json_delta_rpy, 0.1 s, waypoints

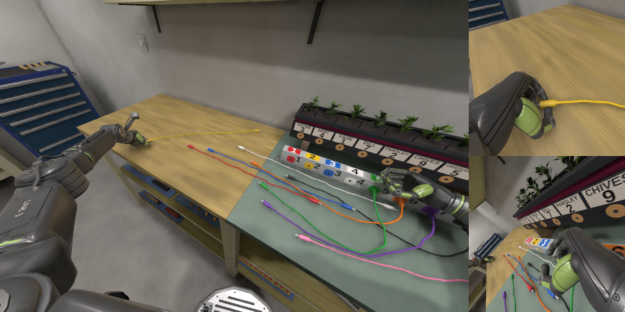R 488 -373 117, -3 98 -21, 100 2 -1, 8, tips 17 30 106, 18 64 107, 6 44 74, -10 40 66, -22 39 60. L 654 586 -1, 40 -34 -85, -58 -81 5, 5, tips 18 -32 107, 18 -60 108, 6 -45 63, -10 -43 56, -22 -42 51. Base. Camera 104 17 504, 72 15 -68, 20 -98 0

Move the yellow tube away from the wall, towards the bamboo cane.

{"right": {"position": {"x": 0.3, "y": -0.6, "z": -0.4}, "rotation": {"roll": -0.4, "pitch": 0.1, "yaw": 0.2}, "thumb": {"thumb_x": -0.1, "thumb_y": -1.0, "thumb_z": 0.3}, "index": {"index_x": -0.5, "index_y": 0.1, "index_z": 0.0}, "middle": {"middle_x": -0.1, "middle_y": 0.0, "middle_z": 0.1}, "ring": {"ring_x": -0.1, "ring_y": 0.8, "ring_z": 0.0}, "little": {"little_x": 1.2, "little_y": 0.0, "little_z": -0.1}}, "left": {"position": {"x": 0.6, "y": -0.2, "z": 0.9}, "rotation": {"roll": 0.1, "pitch": 0.3, "yaw": 0.0}, "grip": 0.11, "thumb": {"thumb_x": 0.0, "thumb_y": 4.1, "thumb_z": 1.1}, "index": {"index_x": -0.4, "index_y": -1.2, "index_z": -0.3}, "middle": {"middle_x": 0.0, "middle_y": -0.1, "middle_z": 0.0}, "ring": {"ring_x": -0.3, "ring_y": 0.6, "ring_z": 0.3}, "little": {"little_x": 0.3, "little_y": 0.0, "little_z": -0.1}}, "base": {"forward": 0.1, "left": -0.1, "turn_left": 0.0}}
